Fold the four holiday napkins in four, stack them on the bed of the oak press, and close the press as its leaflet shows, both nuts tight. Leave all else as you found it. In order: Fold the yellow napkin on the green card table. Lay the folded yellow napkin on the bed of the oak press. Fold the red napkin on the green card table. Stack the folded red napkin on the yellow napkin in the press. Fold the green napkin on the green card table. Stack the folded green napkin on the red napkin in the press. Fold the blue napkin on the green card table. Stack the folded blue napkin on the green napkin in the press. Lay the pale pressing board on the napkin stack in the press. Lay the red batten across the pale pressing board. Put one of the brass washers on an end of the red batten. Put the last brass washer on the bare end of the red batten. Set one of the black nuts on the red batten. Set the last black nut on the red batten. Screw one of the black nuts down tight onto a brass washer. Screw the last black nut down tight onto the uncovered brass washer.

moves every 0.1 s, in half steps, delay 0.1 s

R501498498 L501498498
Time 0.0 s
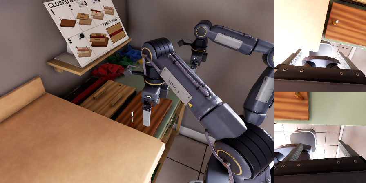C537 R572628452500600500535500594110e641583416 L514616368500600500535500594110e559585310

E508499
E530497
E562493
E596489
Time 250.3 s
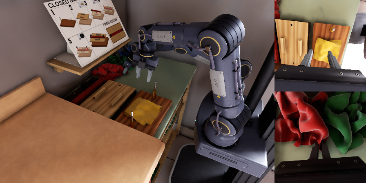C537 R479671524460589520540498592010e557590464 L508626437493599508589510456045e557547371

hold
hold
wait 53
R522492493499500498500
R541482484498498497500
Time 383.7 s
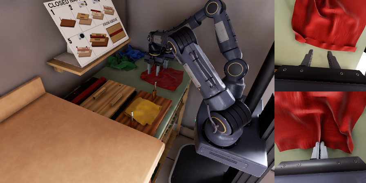C537 R552672543502600505408500539002e604562513 L526654494500600500590500455044e544571422

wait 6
R503498498 L504526502500506500500
R503496498 L508554507500512500500
R500494497 L512570509500514500500
R500490497 L511564507501512502500
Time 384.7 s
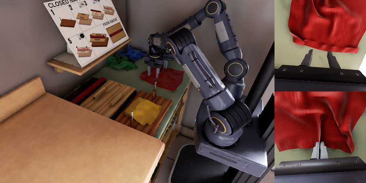C537 R552672543502600505408500540002e605562513 L526660495500600499588500452044e544574424

L507542502
L504522499
R500496497 L502512499
L499512496
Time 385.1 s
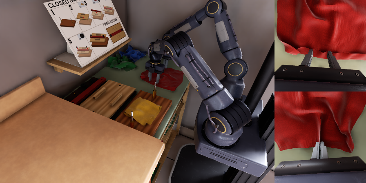C537 R552671543502600505408500540002e605562513 L528670496499600500585500447044e543578427

R502496503502502499500 L495506486
R506498511 L490502477500496500500
R508498514500502500500 L486500473500494500500
R510500513500504500500 L489500473500494500500
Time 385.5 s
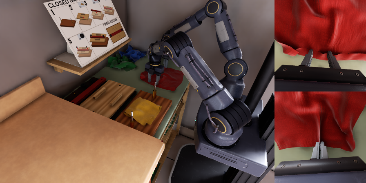C537 R553670544503600505408500540002e605562513 L527672494499600500585500448044e542577426

R507498512 L488500471500494500500
R507498512503502500500 L488500471500494500500
R508498514503502500500 L488500471
R509498515 L488500471500496500500
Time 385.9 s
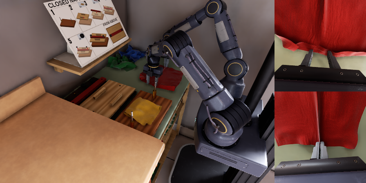C537 R554670547503600505409500542002e606562514 L524672489500600500588500452044e540575422

R509498515500504500500 L486500473500494500500
R509498511 L489496476500494500500
R505498504 L496486485
L498476494
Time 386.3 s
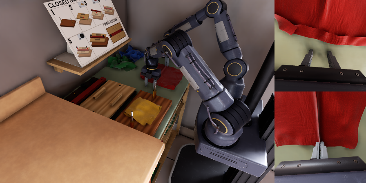C537 R556670550503600505410500544002e606563515 L522672484500600500589500455044e539573418

L506474508
L512476519
L516478523
L513478523
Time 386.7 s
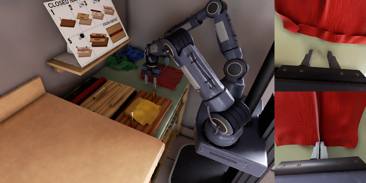C537 R556670551503600505410500544002e606563515 L522667485500600500590500455044e540572418

L507486512
hold
hold
R502498499502500499512 L498492501501506502500
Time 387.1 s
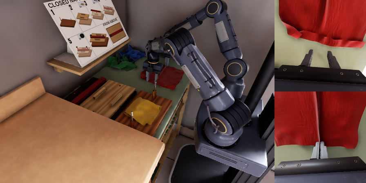C537 R556670551503600505410500544002e606563515 L524664489500600500589500455044e542572420

R502500499502500499521 L496484505502510503500
L495478509502514503500
R500498497500500500529 L495480509501518504500
R500498497 L493482511501520504500
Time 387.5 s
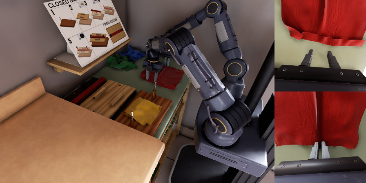C537 R556671551503600506410500544016e606563515 L523662490498600501586502450044e542572419

R500498497500500500510 L495482509501518504500
L493480511501516502500
R502496499 L494480512502518503500
R502474499501506502500 L494484515501526504500
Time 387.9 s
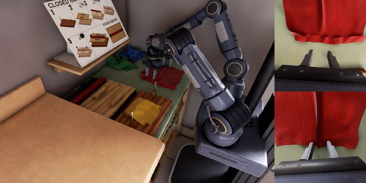C537 R556671551503600506410501544040e606563515 L522658493496600502579504439044e542572420

R500452497501512502500 L495486519501532507500
R500440497501514502500 L493488521501534507500
R501442494500514500500 L493488521501532507500
R509460483500522503500e513480477 L493492523501528507500
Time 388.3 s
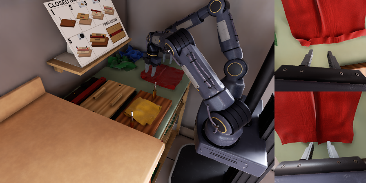C537 R556663551503600506413499550040e609560512 L520655497492600503564507423044e542573422

R516480468500530503500 L497496525501526507500
R519490463500536503500 L498498527501524507500
R517490464500536503500 L498498527501524507500
R518490461500536503500 L497498525499524508500
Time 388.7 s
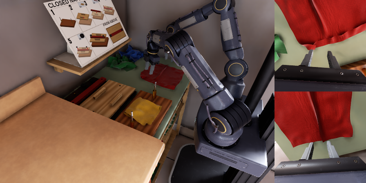C537 R558657546502600505425498566040e612555507 L519654502488599505547510412044e543576425

R519490460500534503500 L497500525498524507500
R521490461500534503500 L497498525499524506500
R519490463500534503500 L497498525501522507500
R518490461500534503500 L498498527501522507500
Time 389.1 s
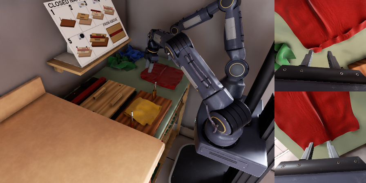C537 R562656538501600505444497583040e617551503 L518654508485599506530511405044e544580430

R518490461500534503500 L498498527499524506500
R519492463500534503500 L497498525499524506500
R516492462500534503500 L498500524501524507500
R513496457500536503500 L500504523498524507500
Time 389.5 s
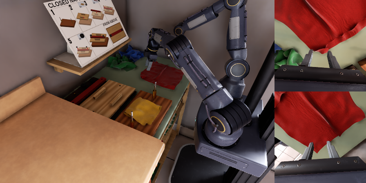C537 R566654531500600504467496594040e622548499 L517654514481598508513511401044e546584434

R507502454497538502500 L500506520498522507500
R503506452497538502500 L502508519496522505500
R502506450498538501503 L502506519496524505500
R503506452498538501500 L502508519496524505500
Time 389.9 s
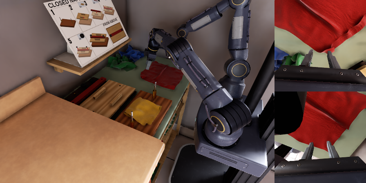C537 R568654522499600503494497600040e625547496 L517656519479597510496509401044e547588438

R505506451497538502500 L502508519498522507500
R505506451498538504500 L503508520498522507500
R503504452500540503500 L503506520496524505500
R502504450498540501500 L503508520496524505500
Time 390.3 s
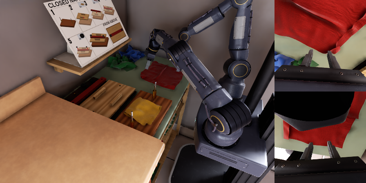C537 R568656512498600502521498598043e626546494 L518658524476597511479506402044e549593441

R503506455497536502500 L501508517496522505500
R502504470498522501500 L500504510498514504500
R501500489
hold
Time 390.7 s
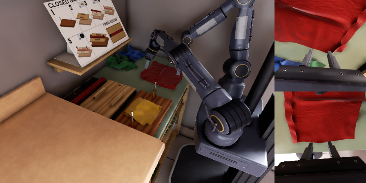C537 R569657504497600502544499590043e627545492 L518659528475596512464502407044e552598445

hold
R503522498499502498500
R506544498499504498500
R509556498498506497500
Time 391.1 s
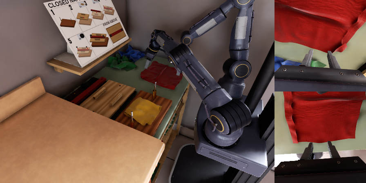C537 R569659503498600502545499589043e625545492 L518659528475596512464502407044e552598445

R507552499496504498500
R504538499
R502520499500502500500
R502512496
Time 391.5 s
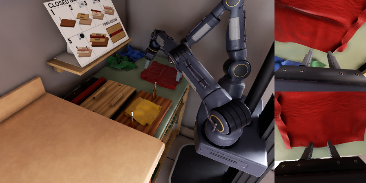C537 R570670504500600499547501588043e616548494 L518660528475596512464502407044e552598445

R500510497
R500506497
hold
hold
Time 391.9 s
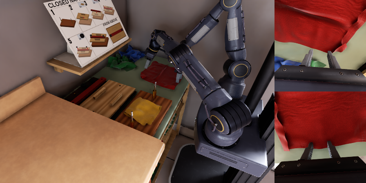C537 R570672504500600500548500588043e614548494 L518659528475596512464502407044e552598445

hold
R500502497500498500494
hold
R500502497500500500494
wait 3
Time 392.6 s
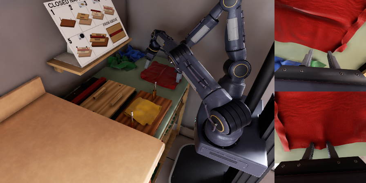C537 R570672504500600500548500588037e613548494 L518659528475596512464502407044e552598445

R502502499500500500493
hold
hold
R500502497500500500504
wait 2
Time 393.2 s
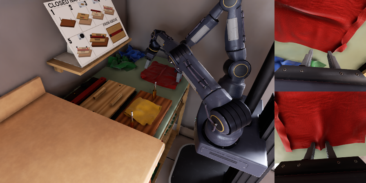C537 R570672504500600500548500588031e613548494 L518659528475596512464502407044e552598445

R500502497500500500493
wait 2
R502502499501498502504
hold
R500502497500500500500
hold
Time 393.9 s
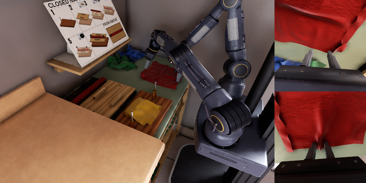C537 R570672504500600500547500588025e614548494 L518659528475596512464502407044e552598445

R500502497500500500493
hold
hold
hold
hold
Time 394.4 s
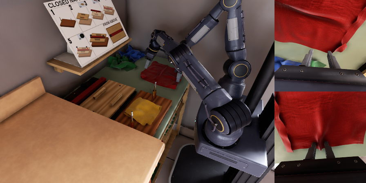C537 R570672504500600500548500588019e613548494 L518659528475596512464502407044e552598445

hold
R502502499500500500493
hold
hold
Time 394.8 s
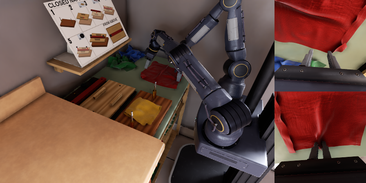C537 R570672504500600500548500588011e613548494 L518659528475596512464502407044e552598445

hold
R503502498500500500496
hold
hold
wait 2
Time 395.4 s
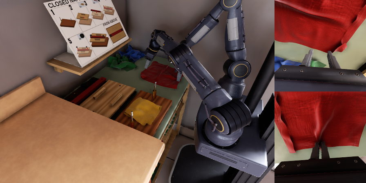C537 R570672504500600500548500588006e614548494 L518659528475596512464502407044e552598445

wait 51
R500502497
hold
hold
hold
R504494492 L503498498500504500500
R507486487 L505498496497508500500
R513488475501502502495 L509498493496512498500
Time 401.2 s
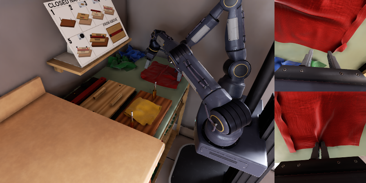C537 R570671503500600500548500588005e614548494 L518660528475596512463502407044e552598445

R520492464501504504500 L515500493496512498500
R523496457501504504500 L515502493496512498500
R525496458502504503500 L515502493495512496500
R523498457502504503500 L514502492495512496500
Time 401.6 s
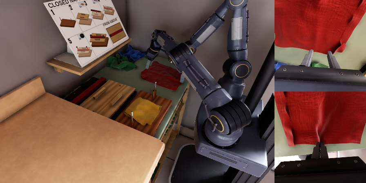C537 R574670496497600501550501587002e619546491 L521660527478597511455499411044e551597444

R522498460501502504500 L512502493496512498500
R515498473 L509502495
hold
hold
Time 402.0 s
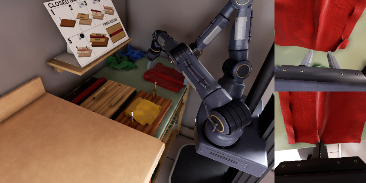C537 R578669490495600502551501586002e623545489 L523661526480597510449498414044e551597444

L500498497
hold
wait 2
L499514511502504499500
L497530525506510498500
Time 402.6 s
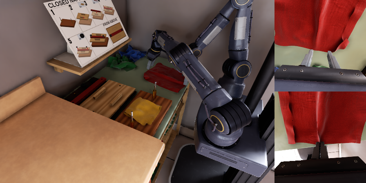C537 R578670490495600501551501586002e623545489 L522661527480597510449498414044e551597444

L497538532506510498500
R500498497 L498534530507510499500
L501526517
L499516506
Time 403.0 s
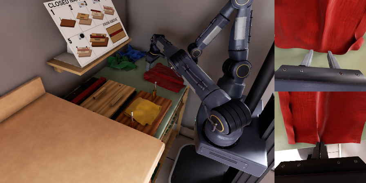C537 R578670490495600501551501586002e623545489 L522669533482597515443502418044e553606448

L500512500
L502510499
hold
hold
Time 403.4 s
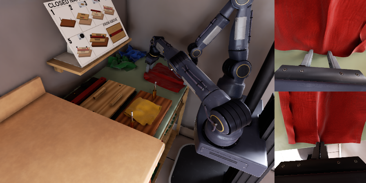C537 R578669490495600501551501586002e623545489 L522671534482597516443502418044e554609449

L502502496500500500494
hold
hold
L500500497
L500500497502500499494
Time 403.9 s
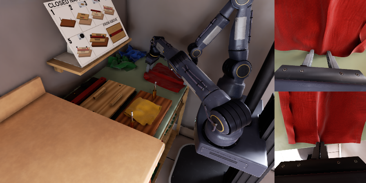C537 R578669490495600501551501586002e623545489 L522671534481597515442502418038e554609449

hold
hold
hold
L502500499500500500492
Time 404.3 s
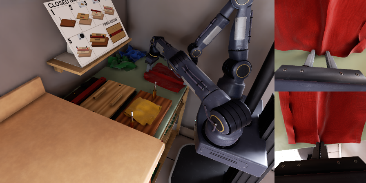C537 R578670490495600501551501586002e623545489 L522671534482597516442502418032e553609449

hold
hold
hold
L502500496500500500494
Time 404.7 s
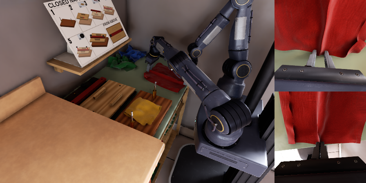C537 R578669490495600501551501586002e623545489 L522671534482597516442502418024e554609449

hold
L500500497
hold
L500500497502500499494
